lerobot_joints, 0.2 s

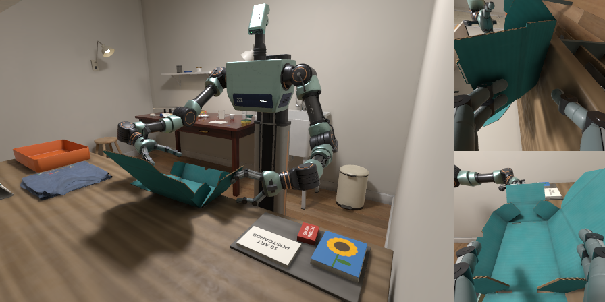R joints 50 7 41 72 -100 -2, 628 -94 924, -9 92 -38, 100 9 -1, 126, tips 0 -75 145, 12 74 146, -12 74 147. L joints 10 25 79 99 -66 -84, 580 217 856, 48 -84 -25, -12 21 -97, 60, tips 0 39 146, 12 -37 147, -12 -38 147. Torso joints 672. Base. Camera 1211 644 1230, -77 -57 -29, -59 81 -2
{"right_j1.pos": 49.5, "right_j2.pos": 7.2, "right_j3.pos": 41.4, "right_j4.pos": 72.4, "right_j5.pos": -100.4, "right_j6.pos": -2.4, "right_grip.pos": 100, "right_thumb_x.pos": 0.0, "right_thumb_y.pos": -75.3, "right_thumb_z.pos": 145.1, "right_index_x.pos": 11.5, "right_index_y.pos": 74.3, "right_index_z.pos": 146.5, "right_middle_x.pos": -11.5, "right_middle_y.pos": 74.3, "right_middle_z.pos": 146.8, "left_j1.pos": 10.3, "left_j2.pos": 25.3, "left_j3.pos": 78.8, "left_j4.pos": 99.2, "left_j5.pos": -65.8, "left_j6.pos": -83.6, "left_grip.pos": 47, "left_thumb_x.pos": 0.0, "left_thumb_y.pos": 39.2, "left_thumb_z.pos": 145.9, "left_index_x.pos": 11.5, "left_index_y.pos": -37.5, "left_index_z.pos": 146.5, "left_middle_x.pos": -11.5, "left_middle_y.pos": -37.9, "left_middle_z.pos": 146.9, "t1.pos": 672.1, "forward.pos": 0.0, "left.pos": 0.0, "turn_left.pos": 0.0}

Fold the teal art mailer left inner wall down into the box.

{"right_j1.pos": 49.9, "right_j2.pos": 8.7, "right_j3.pos": 33.3, "right_j4.pos": 79.7, "right_j5.pos": -97.6, "right_j6.pos": -6.8, "right_grip.pos": 100, "right_thumb_x.pos": 0.0, "right_thumb_y.pos": -74.9, "right_thumb_z.pos": 145.0, "right_index_x.pos": 11.5, "right_index_y.pos": 73.6, "right_index_z.pos": 146.4, "right_middle_x.pos": -11.5, "right_middle_y.pos": 74.1, "right_middle_z.pos": 146.9, "left_j1.pos": 10.3, "left_j2.pos": 25.3, "left_j3.pos": 78.8, "left_j4.pos": 99.2, "left_j5.pos": -65.8, "left_j6.pos": -83.6, "left_grip.pos": 47, "left_thumb_x.pos": 0.0, "left_thumb_y.pos": 39.2, "left_thumb_z.pos": 146.0, "left_index_x.pos": 11.5, "left_index_y.pos": -37.7, "left_index_z.pos": 146.6, "left_middle_x.pos": -11.5, "left_middle_y.pos": -37.6, "left_middle_z.pos": 146.9, "t1.pos": 672.1, "forward.pos": 0.1, "left.pos": 0.0, "turn_left.pos": 0.0}
